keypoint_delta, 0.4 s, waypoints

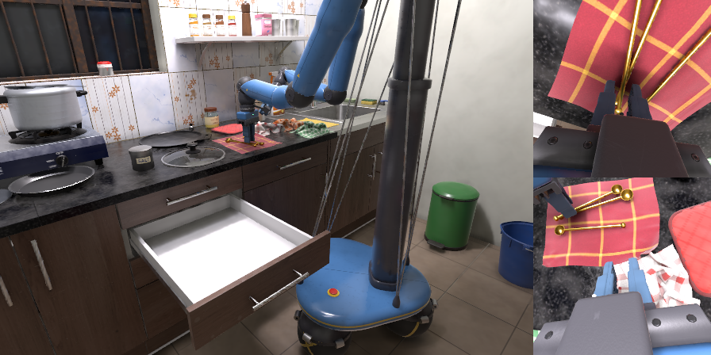R -24 270 1536, -51 73 -45, -66 0 75, 19. L -88 350 1331, 0 100 0, 55 0 83, 20. Base. Camera 1182, -1 37 93, 100 4 0

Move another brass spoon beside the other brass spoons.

R500500500 L500508501 B500500500
